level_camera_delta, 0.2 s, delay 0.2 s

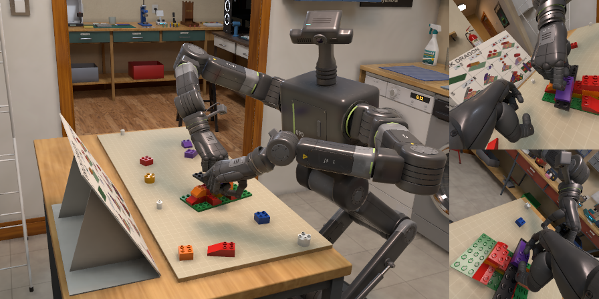R -3 560 1245, 2 100 0, 62 -1 -79, 8, tips 18 30 107, 18 61 108, 6 45 63, -10 43 56, -22 41 51. L 13 549 1126, -21 95 22, 97 23 -9, 14, tips 18 -26 107, 17 -67 107, 6 -43 74, -10 -40 66, -21 -39 60. Base. Camera 642, 1 35 94, 100 -4 0

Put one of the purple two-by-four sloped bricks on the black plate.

R500505500500500500498t500500501i500499500m500500500r500500500l500500500 L500500500500500500501t500500500i500500500m499500500r500500499l500500500 B500500500
